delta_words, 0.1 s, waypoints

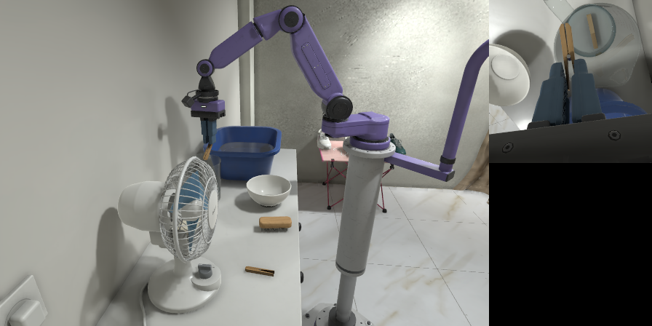R -117 329 928, -1 100 -6, -93 1 37, 10. Camera 557, -1 41 91, 100 2 0

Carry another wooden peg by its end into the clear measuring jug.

R left 22 away 27 tipaway 4 cw 1 close 1
